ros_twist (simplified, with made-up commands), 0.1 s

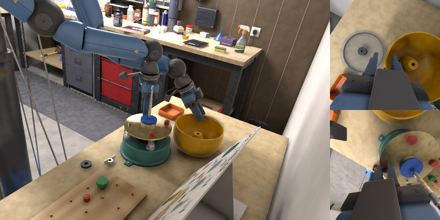R 472 224 130, 0 0 -100, 75 -66 0, 17. L 623 408 92, 52 25 -82, 33 -94 -8, 40. Camera 904 -464 572, -40 79 -47, 85 51 12

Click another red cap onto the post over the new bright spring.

right_twist: {linear: {x: 0.000, y: 0.000, z: 0.000}, angular: {x: 0.00, y: 0.00, z: 0.00}}
right_gripper: {position: 0.000}
left_twist: {linear: {x: -0.003, y: -0.002, z: 0.002}, angular: {x: 0.00, y: 0.00, z: 0.00}}
left_gripper: {position: 0.000}
